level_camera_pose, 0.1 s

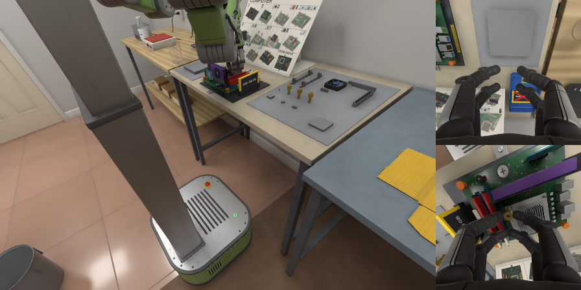R 33 321 829, 0 100 0, -26 0 96, 14, tips 18 -15 146, 18 15 146, -18 8 144, -18 -7 145. L -91 241 1114, 0 100 0, -56 0 83, 28, tips 18 22 146, 18 -22 147, -18 -23 147, -18 22 146. Base. Camera 1193, -9 66 74, 99 13 0
R508580457500600500474500596014t500500500i500500500m500500500r500500500 L477560528500600500444500583028t500500500i500500500m500500500r500500500 B500500500

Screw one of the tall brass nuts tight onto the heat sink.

R507580459500600500430500572014t500499500i500499501m500501501r500498501 Li500501500
